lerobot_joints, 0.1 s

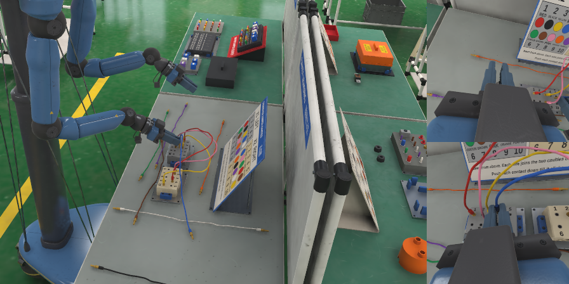R joints -46 -14 99 -50 -42 62, 453 2 102, 86 14 -49, 16 -99 -1, 8. L joints 8 -21 128 8 -53 -10, 481 249 218, 82 0 -58, 0 -100 0, 12. Torso joints 776. Base. Camera 715 -1574 1189, -6 83 -56, 99 11 6
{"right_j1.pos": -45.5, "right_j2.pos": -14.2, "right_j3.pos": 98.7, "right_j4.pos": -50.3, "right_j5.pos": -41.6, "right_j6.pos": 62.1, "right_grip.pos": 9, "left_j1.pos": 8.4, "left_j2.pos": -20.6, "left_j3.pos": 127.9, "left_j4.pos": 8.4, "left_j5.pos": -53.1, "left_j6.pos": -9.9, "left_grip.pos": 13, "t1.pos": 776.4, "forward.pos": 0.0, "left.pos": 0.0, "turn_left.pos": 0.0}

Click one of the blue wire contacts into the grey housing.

{"right_j1.pos": -45.3, "right_j2.pos": -13.4, "right_j3.pos": 95.5, "right_j4.pos": -54.9, "right_j5.pos": -39.2, "right_j6.pos": 66.2, "right_grip.pos": 0, "left_j1.pos": 8.4, "left_j2.pos": -20.7, "left_j3.pos": 128.0, "left_j4.pos": 8.4, "left_j5.pos": -53.1, "left_j6.pos": -9.9, "left_grip.pos": 13, "t1.pos": 776.4, "forward.pos": 0.1, "left.pos": 0.0, "turn_left.pos": 0.0}
